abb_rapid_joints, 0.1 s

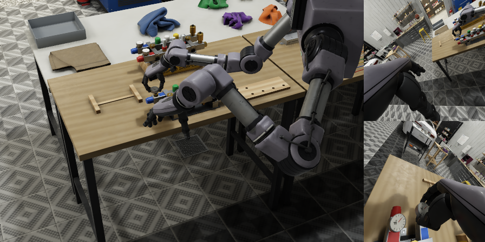R joints 29 0 67 1 -58 -2, 645 -266 139, 0 0 -100, 100 3 0, 30, tips 15 23 124, 22 68 125, 5 69 125, -12 43 56, -28 40 51. L joints 23 63 119 80 -86 -3, 480 400 458, 0 0 -100, -82 57 0, 96, tips 15 12 123, 26 -105 124, 5 -106 125, -16 -106 122, -40 -102 103. Torso joints 704. Base. Camera 334 1490 1335, 8 -79 -61, -99 -10 -1
T_ROB_R: MoveAbsJ [28.5,-0.1,66.6,1.2,-58.3,-1.7], vmax, fine, tool0;
T_ROB_R: g_MoveTo 30.1;
T_ROB_R: Set_thumb [15.2,23.2,124.0];
T_ROB_R: Set_index [22.3,67.8,125.4];
T_ROB_R: Set_middle [5.0,68.8,125.0];
T_ROB_R: Set_ring [-11.8,42.7,55.6];
T_ROB_R: Set_little [-27.7,39.9,50.8];
T_ROB_L: MoveAbsJ [23.0,62.7,118.9,80.2,-86.2,-3.4], vmax, fine, tool0;
T_ROB_L: g_MoveTo 96.0;
T_ROB_L: Set_thumb [15.0,12.0,123.1];
T_ROB_L: Set_index [25.9,-105.4,124.4];
T_ROB_L: Set_middle [5.0,-106.2,125.3];
T_ROB_L: Set_ring [-16.1,-106.3,121.7];
T_ROB_L: Set_little [-39.7,-102.0,103.2];
Set_torso [703.5];
Set_base [0.0,0.0,0.0];

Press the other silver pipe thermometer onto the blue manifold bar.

T_ROB_R: MoveAbsJ [30.7,4.7,62.1,12.7,-57.3,-14.8], vmax, fine, tool0;
T_ROB_R: g_MoveTo 15.1;
T_ROB_R: Set_thumb [17.6,43.9,118.2];
T_ROB_R: Set_index [21.3,57.6,123.1];
T_ROB_R: Set_middle [5.0,59.7,122.0];
T_ROB_R: Set_ring [-11.6,42.2,55.5];
T_ROB_R: Set_little [-27.4,39.7,51.0];
T_ROB_L: MoveAbsJ [23.0,62.7,118.9,80.2,-86.1,-3.4], vmax, fine, tool0;
T_ROB_L: Set_thumb [15.0,11.9,123.1];
